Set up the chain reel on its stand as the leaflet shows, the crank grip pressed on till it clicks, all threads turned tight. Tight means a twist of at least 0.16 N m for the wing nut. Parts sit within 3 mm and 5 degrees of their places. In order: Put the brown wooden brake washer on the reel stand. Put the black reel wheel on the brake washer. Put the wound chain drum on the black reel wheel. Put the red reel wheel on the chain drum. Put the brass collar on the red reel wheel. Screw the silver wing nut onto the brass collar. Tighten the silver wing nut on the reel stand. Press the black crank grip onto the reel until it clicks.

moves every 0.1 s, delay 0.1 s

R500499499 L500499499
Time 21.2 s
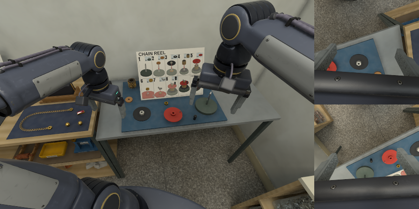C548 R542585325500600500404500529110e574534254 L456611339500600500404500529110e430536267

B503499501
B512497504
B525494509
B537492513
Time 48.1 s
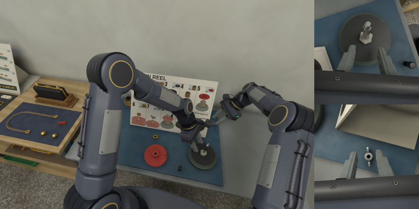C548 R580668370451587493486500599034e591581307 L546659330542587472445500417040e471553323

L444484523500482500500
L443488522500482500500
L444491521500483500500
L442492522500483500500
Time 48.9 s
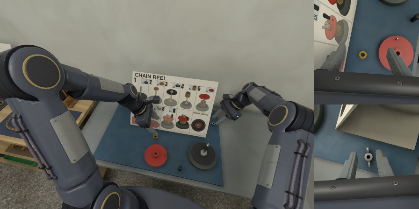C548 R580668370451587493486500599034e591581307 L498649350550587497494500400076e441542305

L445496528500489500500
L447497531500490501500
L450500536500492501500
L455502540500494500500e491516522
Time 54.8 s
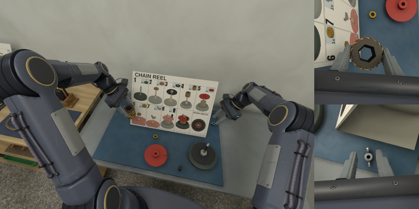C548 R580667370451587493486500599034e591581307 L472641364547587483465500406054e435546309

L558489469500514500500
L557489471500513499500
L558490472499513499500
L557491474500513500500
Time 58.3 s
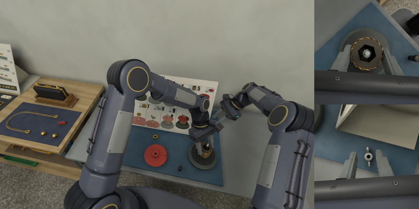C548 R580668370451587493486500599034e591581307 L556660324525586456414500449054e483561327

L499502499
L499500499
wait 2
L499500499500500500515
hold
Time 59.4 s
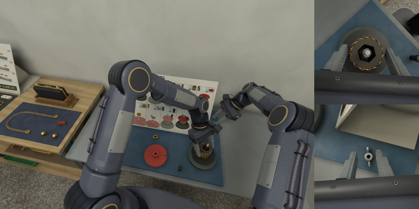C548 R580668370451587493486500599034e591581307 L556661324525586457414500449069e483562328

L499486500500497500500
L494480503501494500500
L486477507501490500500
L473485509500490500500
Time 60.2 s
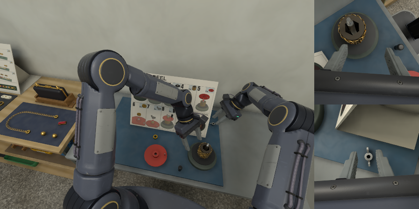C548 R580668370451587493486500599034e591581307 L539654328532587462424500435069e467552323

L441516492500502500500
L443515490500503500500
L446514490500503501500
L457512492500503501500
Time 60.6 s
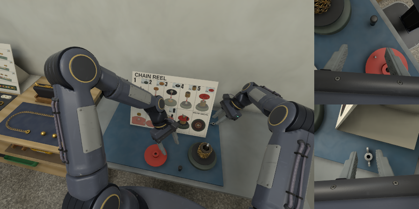C548 R580667370451587493486500599034e591581307 L514661326533586462423501436064e451551321

L472508495
L485504497
L494501499
hold
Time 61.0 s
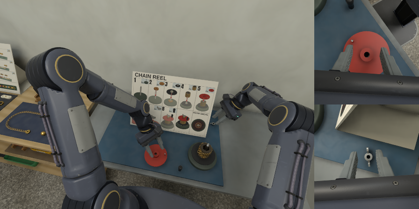C548 R580667370451587493486500599034e591581307 L501665324531587461421500438050e445550320

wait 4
L500500499
hold
hold
hold
L500504499
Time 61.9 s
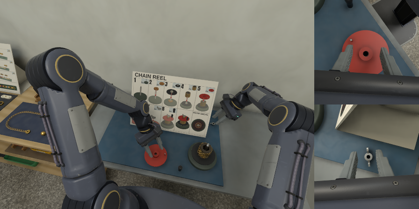C548 R580668370451587493486500599034e591581307 L500665324531587461421500438050e445551320

L500509499
L499514500
L499515500
L500512499
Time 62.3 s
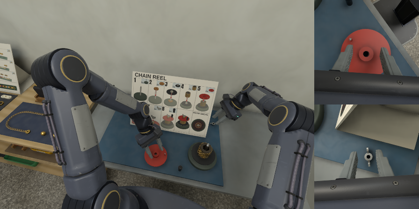C548 R580667370451587493486500599034e591581307 L500669324531587461421500438050e446553323

L500508499
hold
hold
L500499499500500500460
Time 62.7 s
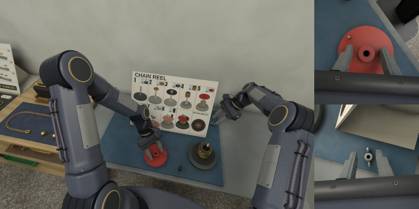C548 R580668370451587493486500599034e591581307 L500673324531587461421500438050e447555325

L500499499500500500460
L500499499500500500460
L500500499500500500460
hold
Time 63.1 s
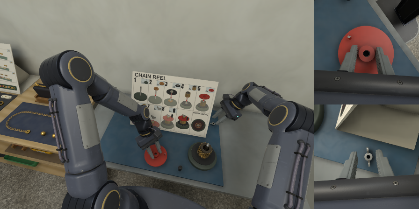C548 R580667370451587493486500599034e591581307 L500673324531587461421500438029e447555325

hold
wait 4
L504493499500501500500
L511484499500502500500
L523472499500503500500
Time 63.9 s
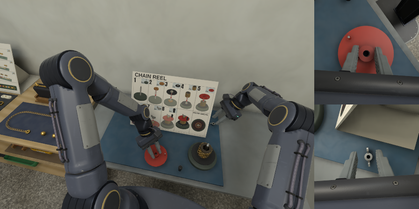C548 R580668370451587493486500599034e591581307 L501672324531587460421500439029e447555325

L534464499500504500500
L541460499500504500500
L544460499500504500500
L546460498500504499500
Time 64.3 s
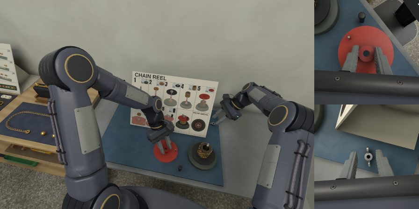C548 R580667370451587493486500599034e591581307 L514658324528587459418500443029e453549320

L547462498500504499500
L549465498500505500500e524502503
L550471499500505500500
L550482499500505499500
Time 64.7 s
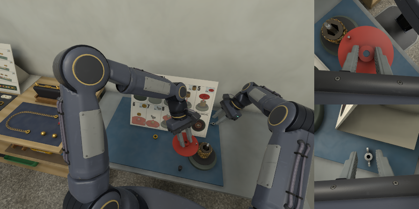C548 R580667370451587493486500599034e591581307 L535642324525587457414500449029e462547318

L547493499500504499500
L535501499500503499500
L521503499
L509502499500501500500
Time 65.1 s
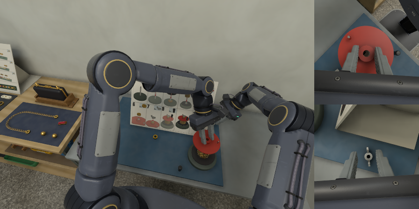C548 R580668370451587493486500599034e591581307 L552637324523587456411499454029e476552321

hold
hold
hold
hold
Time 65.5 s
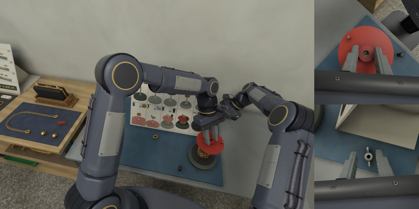C548 R580668370451587493486500599034e591581307 L556638324522587455411499455029e478553322

hold
L498499499
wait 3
L499502500
L499506500
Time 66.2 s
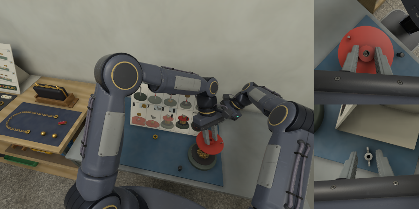C548 R580668370451587493486500599034e591581307 L556638323522587455411499455029e478553322

L499509499
L499511499
L499513499
L499514499
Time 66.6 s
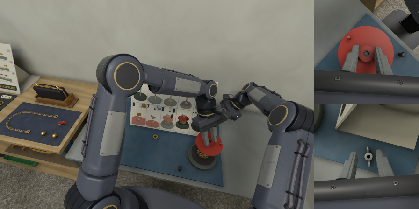C548 R580668370451587493486500599034e591581307 L556642324522587455411499455029e479555323

L499515499
L499515499
L499513499
L499510499
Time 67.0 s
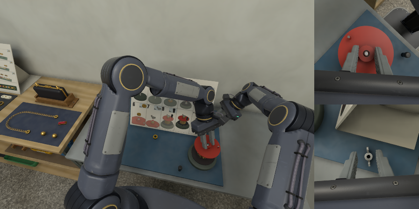C548 R580668370451587493486500599034e591581307 L556649324522587455411499455029e481557325

L499507499
L499505499
hold
hold
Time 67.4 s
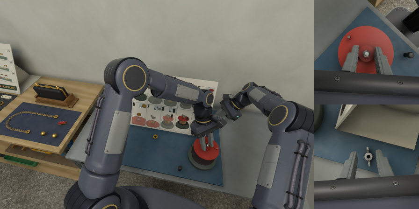C548 R580668370451587493486500599034e591581307 L556653324522587455411500455029e482559326

L499501499500500500515
hold
hold
hold
hold
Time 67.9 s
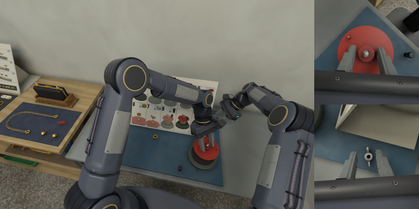C548 R580668370451587493486500599034e591581307 L556653324522587455411500455044e481559326

hold
L499497500500499500500
L497490504500497500500
L493482509500494500500
L483480517500490500500
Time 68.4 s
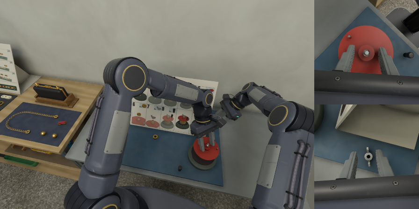C548 R580668370451587493486500599034e591581307 L556652324523587455411499454044e481558325

L471482524501487500500
L458495525501486499500
L448508523500487499500
L444518520499488500500
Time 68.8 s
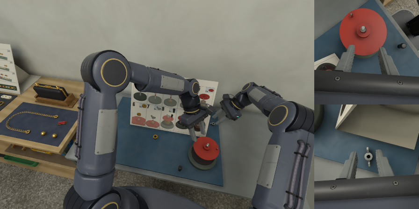C548 R580668370451587493486500599034e591581307 L544645334531587461421500438044e468552323

L442524519500488501500
L444528518500488500500
L447530519500488500500e470510507
L452532518500489501500e474513510
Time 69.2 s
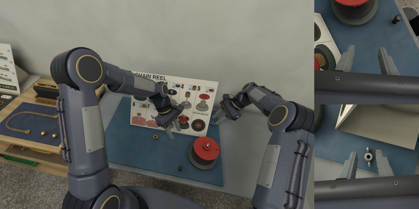C548 R580668370451587493486500599034e591581307 L520655342538586467434500425044e454552323

L457533516500490501500
L470525511500493500500
L481516506500496500500
L491507502501498500500
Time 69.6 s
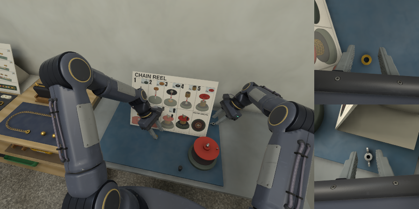C548 R580667370451587493486500599034e591581306 L502668349542586472446500416044e445557327

L497502500
hold
hold
hold
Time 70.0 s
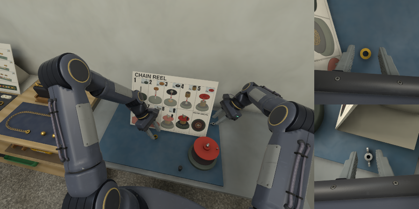C548 R580667370451587493486500599034e591581307 L500670350543586474447500415044e443558328

hold
L501499499
hold
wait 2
L500508499
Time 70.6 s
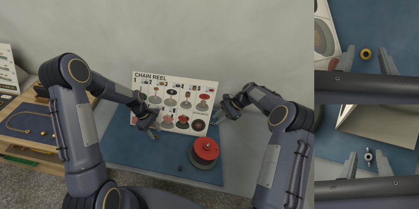C548 R580667370451587493486500599034e591581307 L500670350543586474447500415044e443558328

L499516500
L499517500
L499512500
L500506499
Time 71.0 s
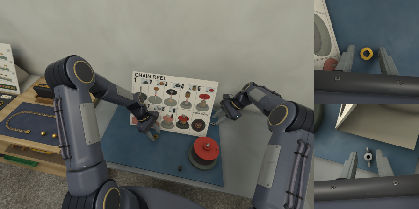C548 R580668370451587493486500599034e591581306 L500675350543586473447500415044e444562330

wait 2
L500499499500500500460
L500499499500500500460
L500500499500500500460
hold
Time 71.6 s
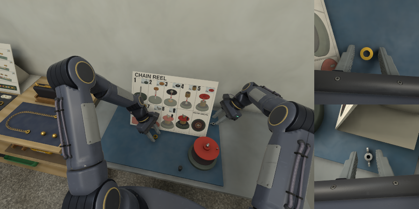C548 R580667370451587493486500599034e591580307 L500677350543586473447500415044e444563332

L500499499500500500468
hold
hold
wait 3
L505493497
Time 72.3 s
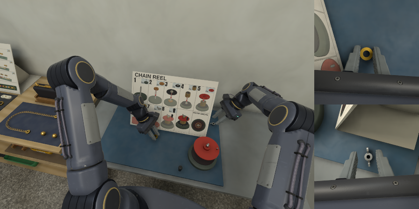C548 R580667370451587493486500599034e591581307 L500677350543586473447500415023e444563332

L512484493
L526475487
L537469482
L545466478
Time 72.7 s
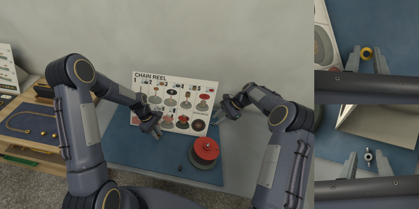C548 R580667370451587493486500599034e591580306 L504673348543586474447500415023e447558328

L548465476
L548465477500500500500
L548464477
L547465477
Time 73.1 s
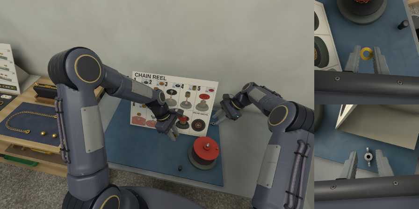C548 R580668370451587493486500599034e591581307 L526657338542587473447500415023e456550321

L547468478
L546476478
L545485478
L533495483
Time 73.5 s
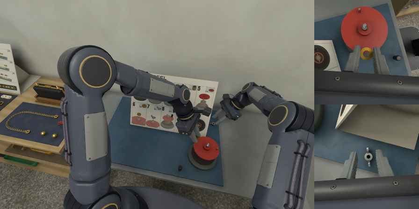C548 R580667370451587493486500599034e591581307 L547643329542587473447500415023e467545314

L521500489
L509501495
hold
hold
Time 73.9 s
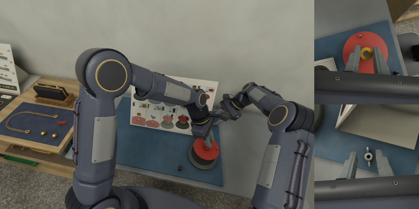C548 R580668370451587493486500599034e591581307 L557643324542587473447500415023e474546314

L499499499
hold
R499502499 L499501499
R499507499 L499503500
R498513500 L499506500e501505507
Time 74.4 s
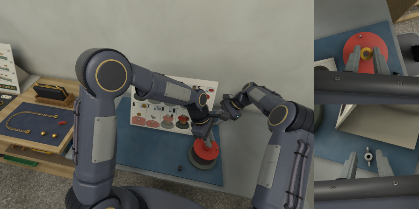C548 R580668370451587493486500599034e591581307 L557643324542587473447500415023e474546314

R498518501500500501500 L499509500
R498518500 L499511499
R498513499 L499510499
R498506499501500500466 L499508499
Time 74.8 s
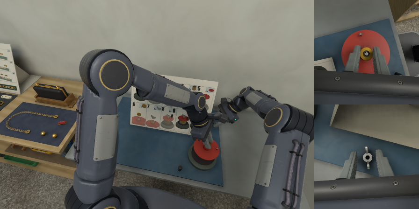C548 R580675370450586493486500599034e591586309 L557647324542587473447500415023e474548316

L499507499
R500499500 L499504499
hold
hold
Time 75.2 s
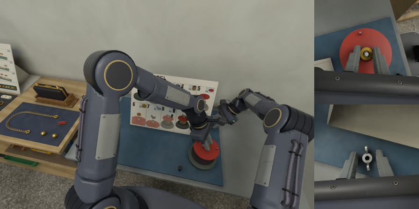C548 R579677370450586493486499599029e591586309 L557650324542587473447500415023e475549317

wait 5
L499500499
R499499499
hold
hold
L499500499500500500515
hold
hold
hold
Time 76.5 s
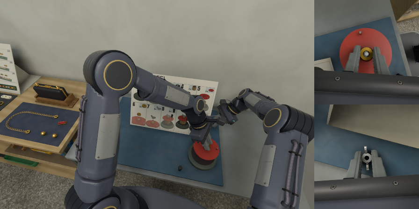C548 R579677371450586493486500599017e591586309 L557650324543586473447500415023e475549318

hold
hold
R499495497500498500500 L497495501
R500489492500494500500 L493488504
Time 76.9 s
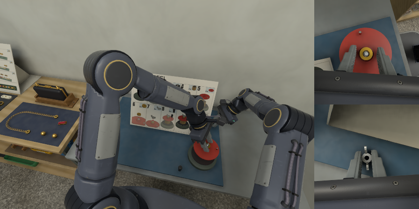C548 R579677371450586493486500599017e591586309 L557650324543586473447500415038e475549318

R500479482500486499500 L481482510
R500469468500477499500 L466479518
R498464460500470500500 L454481525
R495465457499465500500 L447488528
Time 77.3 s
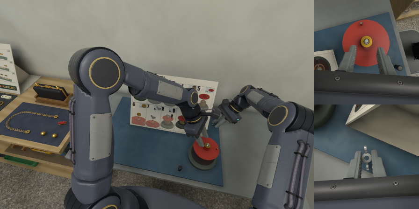C548 R579671365452587486472499596017e591579306 L551645327543586473447500415038e467546315

R490470459499462500500 L445494529
R486472463499461500500 L444496530
R483473467500460500500 L444495530
R481475472500460500500 L445494529
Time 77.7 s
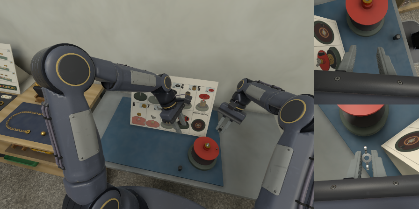C548 R577657348465587464427499569017e587567300 L528640340543586473447500415038e453544313

R480478475499460500500 L447494528
R479481478499461499500 L451495525
R478483479500461500500 L460496520
R478485479500460500500 L472497514
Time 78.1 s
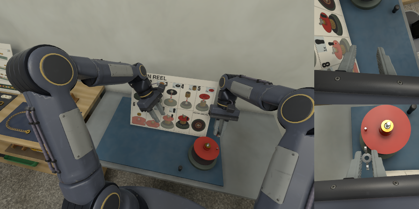C548 R568646335495587450400500509017e579558296 L503637354543586473447500415038e444545312

R481490479500462500500 L486498507
R482495480500465500500
R486499484500473500500
R490500489500481500500
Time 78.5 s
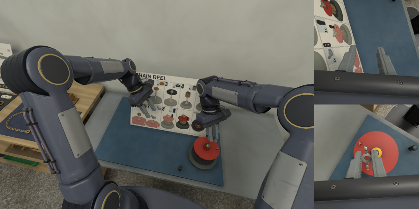C548 R559642327523587455411499454017e572551291 L495637358543586473447500415038e442546312

R495501493500490500500
hold
hold
L500499499
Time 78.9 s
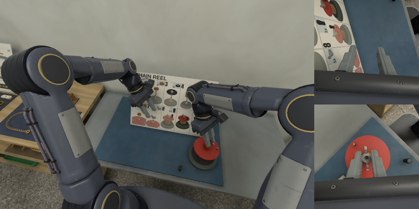C548 R557642324531587460421500438017e570549289 L495637358543586473447500415038e442546312

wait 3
L501499499
R501500498
L501499498
hold
hold
